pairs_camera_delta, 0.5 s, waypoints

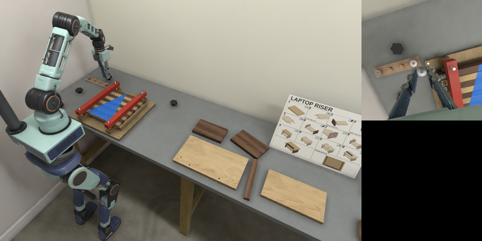R -512 -313 1604, -2 73 69, 87 35 -35, 29. Base. Camera 991, 2 -73 -68

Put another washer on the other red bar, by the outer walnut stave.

position x=+72 y=+22 z=-55 rotation rx=-0.5 ry=+0.0 rz=+0.0 grip=-10 | base forward=+0 left=+0 turn_left=+0.0
